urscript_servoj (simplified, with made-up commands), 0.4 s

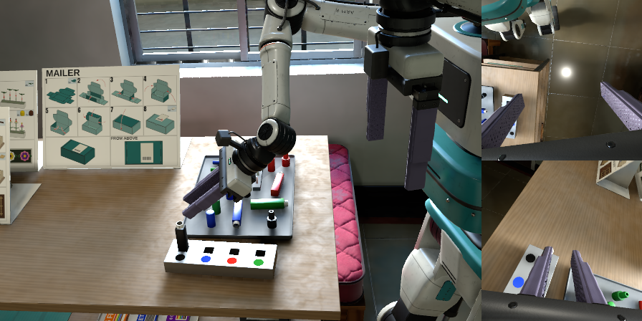R joints 104 18 -130 103 -135 70 106, 601 -152 917, 71 -23 -66, -13 -97 20, 32. L joints 153 48 -112 114 -43 99 -118, 310 207 1200, 0 0 -100, 0 100 0, 128. Torso joints 381. Base. Camera 599 831 1591, -10 -86 -51, -99 16 -7
right: servoj([1.8178, 0.3202, -2.2650, 1.7909, -2.3625, 1.2159, 1.8538])
right: rq_move(192)
left: servoj([2.6646, 0.8407, -1.9618, 1.9943, -0.7538, 1.7254, -2.0656])
left: rq_move(0)
set_torso([0.381])
set_base([0.000, 0.000, 0.0000])

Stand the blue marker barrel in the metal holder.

right: servoj([1.8726, 0.4025, -2.2150, 1.7888, -2.1256, 1.1514, 1.4045])
right: rq_move(186)
left: servoj([2.6664, 0.8389, -1.9604, 1.9906, -0.7519, 1.7285, -2.0666])
set_torso([0.380])
